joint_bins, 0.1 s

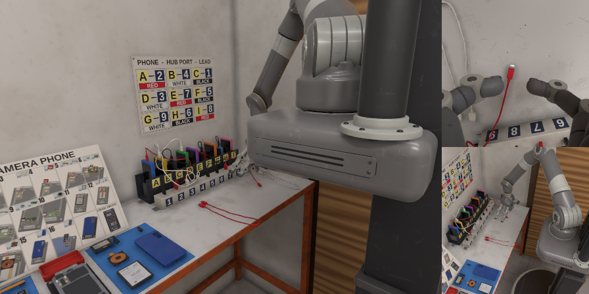R joints 57 59 24 99 -49 42 -94, 474 -329 867, -7 4 -100, 28 96 1, 27, tips 0 -26 158, 30 124 158, 0 24 161, -30 125 157. Torso joints 904. Base. Camera -153 535 1267, 68 -68 -27, -72 -70 -4

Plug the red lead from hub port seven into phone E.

126 135 127 119 130 131 130 47 128 128 128 128 128 128 128 128 128 128 128 128 128 128 128 128
